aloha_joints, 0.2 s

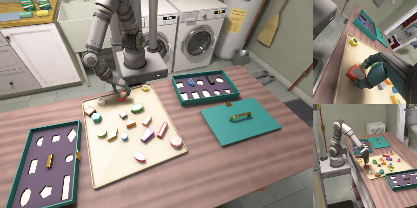R joints 41 10 -4 127 42 63 -133, 322 -128 905, 0 0 -100, 49 87 0, 44, tips 13 11 104, 20 68 105, 6 68 105. Torso joints 524. Base. Camera 905 -142 1478, -61 21 -76, 31 95 2
[0.723, 0.179, -0.077, 2.211, 0.725, 1.092, -2.318, 0.55, 0.013, 0.011, 0.104, 0.020, 0.068, 0.105, 0.006, 0.068, 0.105, 0.524, 0.000, 0.000, 0.000]

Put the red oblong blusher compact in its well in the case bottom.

[0.726, 0.215, -0.075, 2.221, 0.744, 1.058, -2.355, 0.43, 0.013, 0.016, 0.104, 0.020, 0.063, 0.105, 0.006, 0.062, 0.105, 0.524, 0.000, 0.000, 0.000]
